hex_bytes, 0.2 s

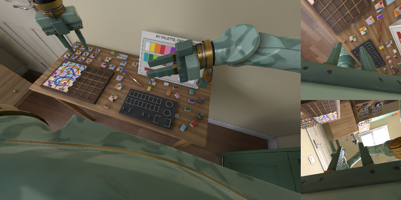R 5 242 232, -94 35 3, -7 -11 -99, 37. L -281 287 382, 1 100 -1, 93 0 37, 44. Base. Camera 584, 0 88 47, 100 0 0

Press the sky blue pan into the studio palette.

7696BE82A9525CBC8FA9D8107F38048008008009AB800800800
